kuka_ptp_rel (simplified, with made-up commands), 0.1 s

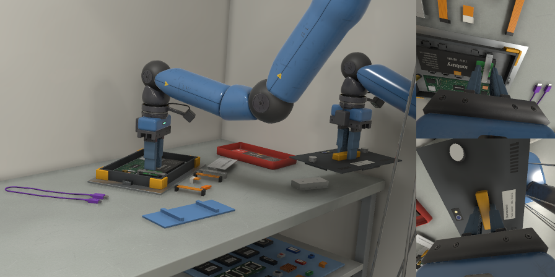R joints -46 18 94 0 -111 -79, 395 112 954, 0 0 -100, -81 -58 0, 21. L joints 52 24 76 0 -100 14, 386 610 909, 0 0 -100, -91 41 0, 23. Torso joints 767. Base. Camera -1106 594 1317, 97 -8 -22, -7 -100 6

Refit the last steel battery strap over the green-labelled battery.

R: GRIP(0.0)
L: PTP_REL {A1 -1.77, A2 -1.08, A3 2.18, A4 0.00, A5 -1.12, A6 1.77}
